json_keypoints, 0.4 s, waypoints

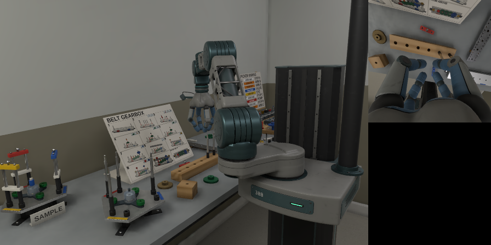R -87 -419 193, 0 0 -100, -84 54 0, 28, tips 0 -23 157, 23 0 158, 0 24 158, -24 0 157. Base. Camera 901 335 492, -74 -64 -22, -65 76 -4
{"arm": {"points": [-87.1, -419.1, 312.8, -66.4, -431.5, 192.8, -107.3, -405.5, 192.8], "thumb": [0.0, -23.4, 157.0], "index": [23.2, 0.0, 157.6], "middle": [0.0, 24.0, 157.8], "ring": [-23.6, 0.0, 156.9]}, "base": [0.0, 0.0, 0.000]}

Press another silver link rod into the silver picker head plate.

{"arm": {"points": [-131.0, -428.1, 307.4, -111.2, -441.7, 187.3, -151.9, -414.8, 187.5], "thumb": [0.0, -23.5, 157.1], "index": [23.6, 0.0, 157.7], "middle": [0.0, 24.2, 157.0], "ring": [-23.7, 0.0, 156.9]}, "base": [0.1, 0.0, 0.000]}
